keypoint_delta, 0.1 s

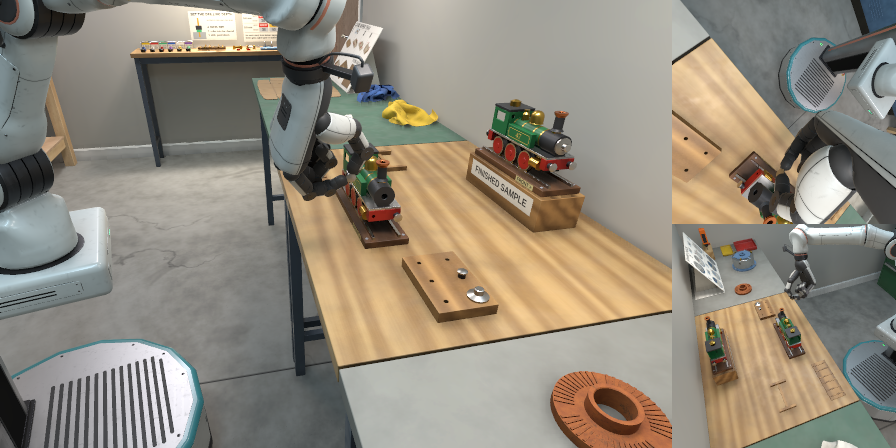R 24 266 638, 58 64 51, -71 70 -7, 0, tips 25 50 155, 26 79 156, 9 63 97, -14 58 86, -30 57 78. Base. Camera 1260, 0 48 88, 100 -1 0

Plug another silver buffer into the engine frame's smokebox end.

R529500482513486500508495500t500503499i500498499m500500500r500500500l500500500 B500500500
